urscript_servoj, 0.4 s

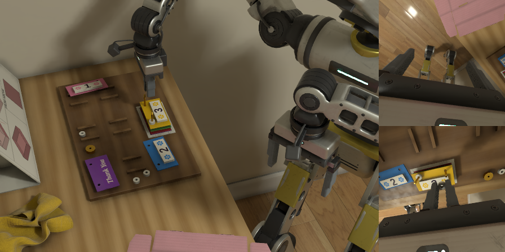R joints 21 125 -47 121 -69 57 36, 251 -478 101, 0 0 -100, -54 -84 0, 15. L joints 112 22 -85 95 -68 101 -105, 401 49 268, 0 0 -100, 0 -100 0, 110. Torso joints 352. Base. Camera 1176 400 1159, -57 -46 -68, -63 77 1
servoj([0.3750, 2.1881, -0.8288, 2.1037, -1.1982, 0.9969, 0.6200]) # right
rq_move(219) # right
servoj([1.9546, 0.3890, -1.4822, 1.6512, -1.1919, 1.7664, -1.8240]) # left
rq_move(0) # left
set_torso([0.352])
set_base([0.000, 0.000, 0.0000])

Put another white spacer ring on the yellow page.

servoj([0.3695, 2.1648, -0.8463, 2.0529, -1.1984, 0.9968, 0.5796]) # right
rq_move(226) # right
set_base([0.000, 0.000, 0.0002])
